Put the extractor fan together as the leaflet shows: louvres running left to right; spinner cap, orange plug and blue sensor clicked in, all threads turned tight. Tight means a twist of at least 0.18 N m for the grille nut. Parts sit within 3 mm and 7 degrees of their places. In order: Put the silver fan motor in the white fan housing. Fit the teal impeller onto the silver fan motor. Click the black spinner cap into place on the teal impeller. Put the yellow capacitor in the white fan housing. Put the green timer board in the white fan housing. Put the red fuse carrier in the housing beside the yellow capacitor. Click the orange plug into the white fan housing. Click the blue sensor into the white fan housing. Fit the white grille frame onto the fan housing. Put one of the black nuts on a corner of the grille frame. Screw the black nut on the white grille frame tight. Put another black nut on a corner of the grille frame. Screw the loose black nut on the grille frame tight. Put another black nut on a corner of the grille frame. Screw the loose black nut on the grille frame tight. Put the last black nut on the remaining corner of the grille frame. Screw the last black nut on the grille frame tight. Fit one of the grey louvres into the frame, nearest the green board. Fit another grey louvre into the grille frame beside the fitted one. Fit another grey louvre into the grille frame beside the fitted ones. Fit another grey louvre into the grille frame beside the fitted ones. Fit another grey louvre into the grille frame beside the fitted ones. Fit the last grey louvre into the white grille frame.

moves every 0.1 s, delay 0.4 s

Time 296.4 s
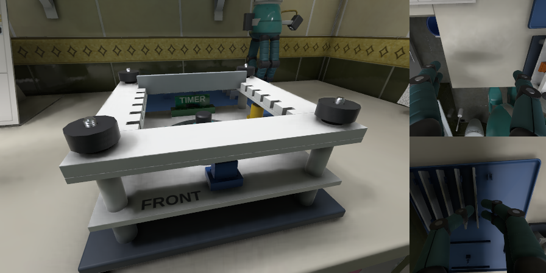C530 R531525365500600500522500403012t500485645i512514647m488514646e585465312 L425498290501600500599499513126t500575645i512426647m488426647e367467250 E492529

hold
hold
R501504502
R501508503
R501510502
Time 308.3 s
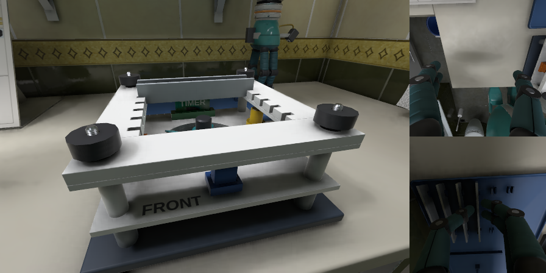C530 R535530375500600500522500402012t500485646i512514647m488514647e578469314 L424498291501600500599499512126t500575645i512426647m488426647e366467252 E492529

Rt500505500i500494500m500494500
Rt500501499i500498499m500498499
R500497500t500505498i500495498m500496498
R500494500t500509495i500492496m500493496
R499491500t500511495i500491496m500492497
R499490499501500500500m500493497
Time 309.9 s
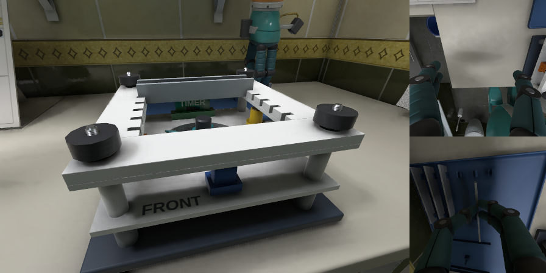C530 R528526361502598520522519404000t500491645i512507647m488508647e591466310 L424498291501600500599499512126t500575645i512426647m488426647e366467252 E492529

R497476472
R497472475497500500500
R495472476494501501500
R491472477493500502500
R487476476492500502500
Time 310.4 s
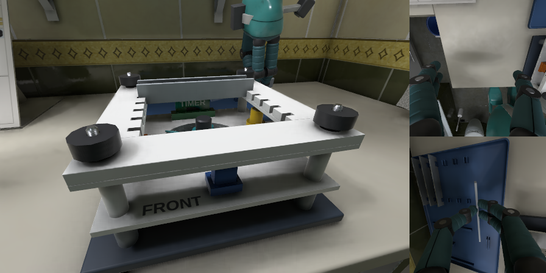C530 R523519343509594532523529407000t500491645i512507647m488508647e591462310 L424498291501600500599499512126t500575645i512426647m488426647e366467252 E492529

R485481474491500502500
R483487471491500502500
R482492469491500502500
R482497468492500503500
R482500468493500503500
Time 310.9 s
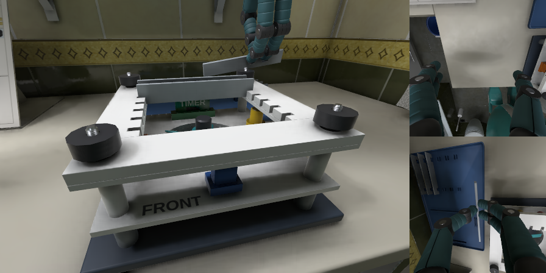C530 R519505329507597523523521405000t500491645i512507647m488508647e590455310 L424498291501600500599499512126t500575645i512426647m488426647e366467252 E492529

R483501468493500502500e484501505
R484501469493500501500e484500505
R488502475494500501500e486500503
R491502483
R496503492498500501500
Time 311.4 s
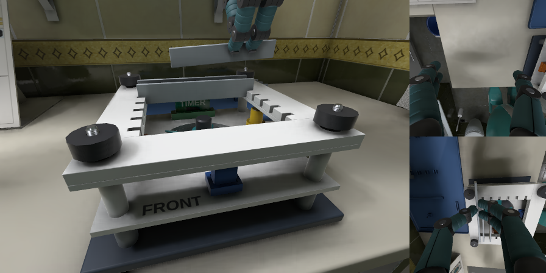C530 R509501312502600508522508403000t500491645i512507647m488508647e582455313 L424498291501600500599499512126t500575645i512426647m488426647e366467252 E492529

R499505498
R500504500
hold
R500501500
hold
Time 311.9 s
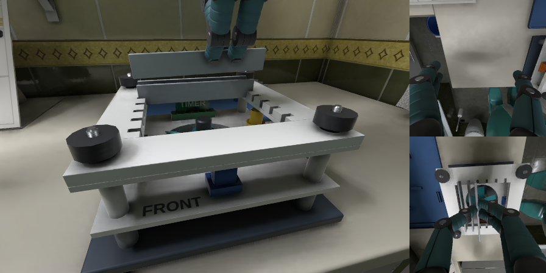C530 R503502301500600500522500402000t500491645i512507647m488508647e576455315 L424498291501600500599499512126t500575645i512426647m488426647e366467252 E492529

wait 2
R501506499500501501500
R502511498
R501511498499501501500
R500508499
R500507500
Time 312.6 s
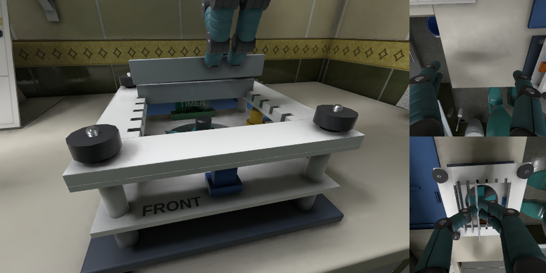C530 R503503301500600500522500402000t500491645i512507647m488508647e576456315 L424498291501600500599499512126t500575645i512426647m488426647e366467252 E492529

R500506500
R500504500
hold
hold
R501494500
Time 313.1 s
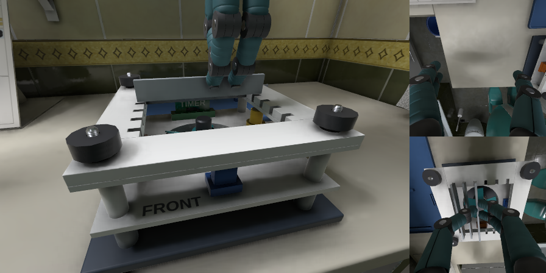C530 R504508300499600499521499402000t500491645i512507647m488508647e578459315 L424498291501600500599499512126t500575645i512426647m488426647e366467252 E492529

R500486500
R499482501501499500500
R498484501501499499500
hold
R499500500
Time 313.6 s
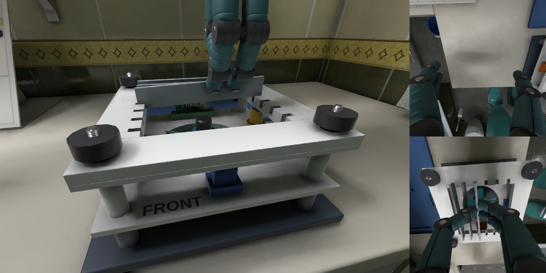C530 R504508300499600499521499402000t500491645i512507647m488508647e578459315 L424498291501600500599499512126t500575645i512426647m488426647e366467252 E492529

R500503500
R500503500t500510496m500491496
hold
R500501500
hold
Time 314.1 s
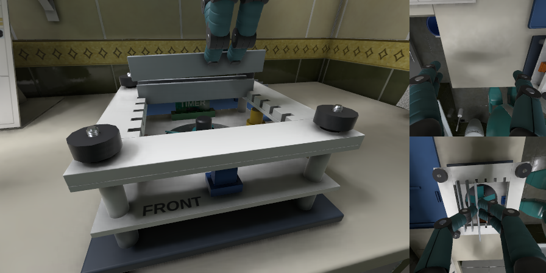C530 R503502300500600500521500402000t500491645i512507647m488508647e576456315 L424498291501600500599499512126t500575645i512426647m488426647e366467252 E492529

hold
hold
R501506499501501501500
R502511498
R502510499501501501500
R501507500
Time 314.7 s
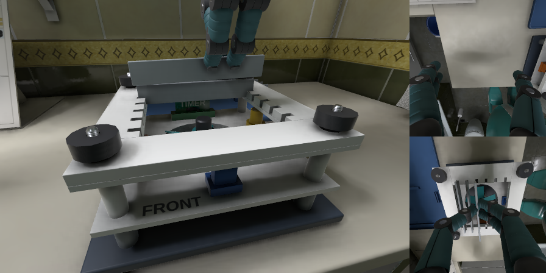C530 R503503300500600500522500402000t500491645i512507647m488508647e576457315 L424498291501600500599499512126t500575645i512426647m488426647e366467252 E492529

R500507500
R500506500
R500504500
R500502500
hold
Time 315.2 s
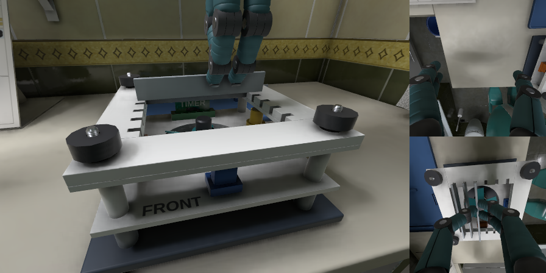C530 R504508300498600501520502402000t500491645i512507647m488508647e578459315 L424498291501600500599499512126t500575645i512426647m488426647e366467252 E492529

hold
R500493500
R500486500
R499483501499499499500
R498484502499498498500
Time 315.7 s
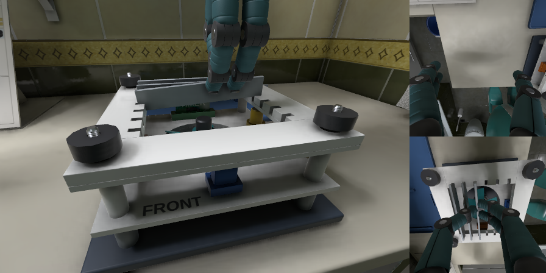C530 R504509300498600501520502402000t500491645i512507647m488508647e577460315 L424498291501600500599499512126t500575645i512426647m488426647e366467252 E492529

hold
R500500500
R500504500
R500503500
hold
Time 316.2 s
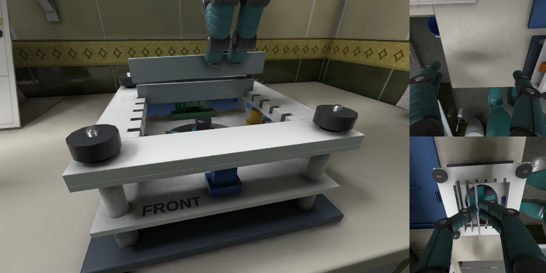C530 R503502300500600500522500402000t500491645i512507647m488508647e576456315 L424498291501600500599499512126t500575645i512426647m488426647e366467252 E492529

R500501500
hold
hold
hold
R501506499500501502500
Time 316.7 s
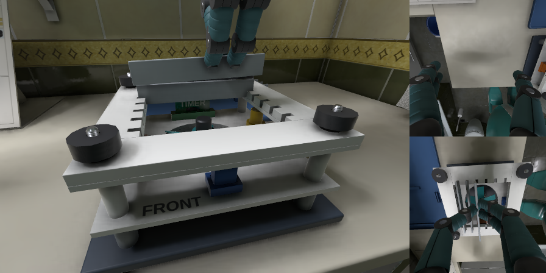C530 R503503300500600500522500402000t500491645i512507647m488508647e576457315 L424498291501600500599499512126t500575645i512426647m488426647e366467252 E492529

R502511498499502503500
R502510499
R501508500
R500507500
R500506500
R500504500
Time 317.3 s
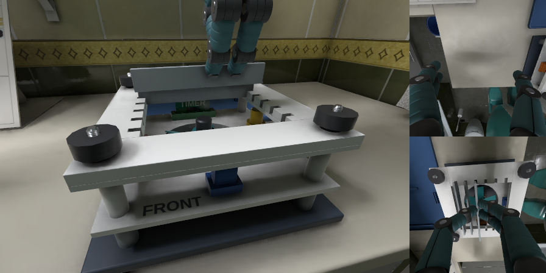C530 R504506300498600500520500402000t500491645i512507647m488508647e578459315 L424498291501600500599499512126t500575645i512426647m488426647e366467252 E492529

R500502500
hold
Ri500493497
hold
hold
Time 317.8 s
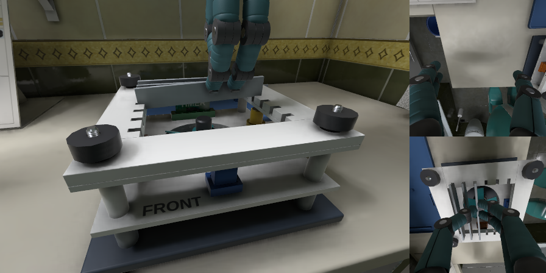C530 R504509300497600499520500402000t500491645i512507647m488508647e578461314 L424498291501600500599499512126t500575645i512426647m488426647e366467252 E492529

R501493500
R500486500
R499483501501499499500e495485500
R498485501501498498500
R498492501
R499500501
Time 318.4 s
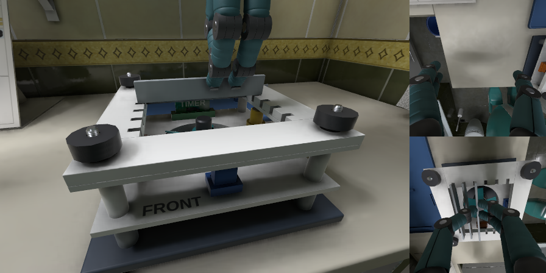C530 R504507300498600499520500402000t500491645i512507647m488508647e578460314 L424498291501600500599499512126t500575645i512426647m488426647e366467252 E492529

R500503500
R500503500
hold
R500501500
hold
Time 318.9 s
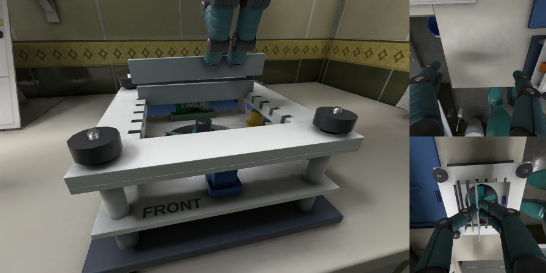C530 R503503300499600500522500402000t500491645i512507647m488508647e576456315 L424499291501600500599499512126t500575645i512426647m488426647e366467252 E492529

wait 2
R501505499
R501510498500500501500
R501510498
R500508499
R500507500
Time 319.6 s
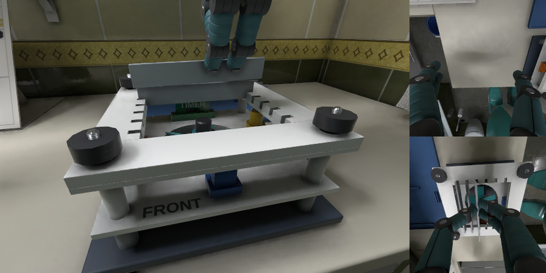C530 R503504300499600500522500402000t500491645i512507647m488508647e576457315 L424499291501600500599499512126t500575645i512426647m488426647e366467252 E492529

R500506500
hold
R500502500
R500501500
hold
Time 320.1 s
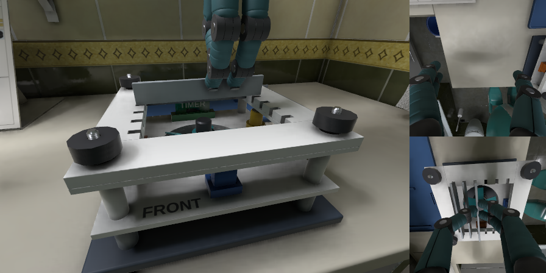C530 R503509300499600500522501402000t500491645i512507647m488508647e577460315 L424499291501600500599499512126t500575645i512426647m488426647e366467252 E492529

hold
R500499500t500505498i500496499m500495498
R500497500t500501500i500499500m500499500
Rt500498500i500501500m500502500
Rt500497500i500503500m500503500
Rt500497499i500503499m500503499
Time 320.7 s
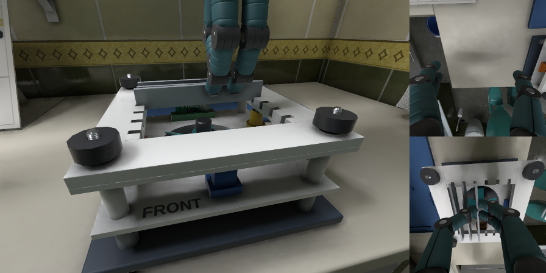C530 R503510299499600500522501402000t500491645i512508647m488508647e577460315 L424499291501600500599499512126t500575645i512426647m488426647e366467252 E492529

R500500499m500502500
Rt500499500i500502500m500502500
Rm500501500
Ri500501500
hold
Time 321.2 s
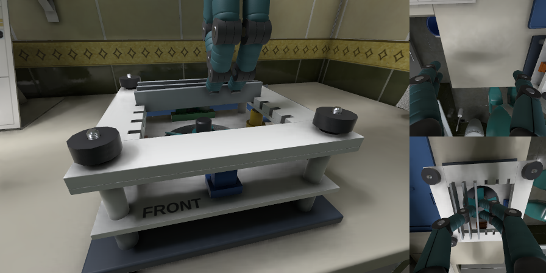C530 R503509299499600500522501402006t500488645i512511647m488511647e577460315 L424499291501600500599499512126t500575645i512426647m488426647e366467252 E492529

hold
R500493500
R502487501t500498500i500502500m500502500
R509487509501501499500
R518491518502500497500
R527496528504500495500
R532501534505500493500
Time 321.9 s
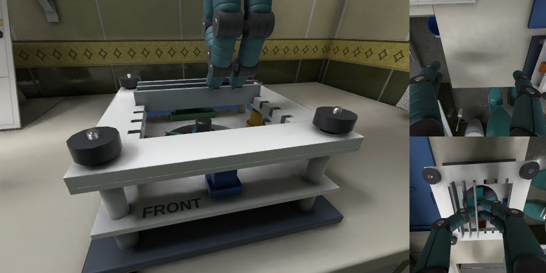C530 R504507299499600500522501402008t500487645i512512647m488512647e577459315 L424499291501600500599499512126t500575645i512426647m488426647e366467252 E492529

R532508536505500492500
R529515537506500493500
R523523537508500494500
R516529537508500495500
R509531538508499497500e501511500
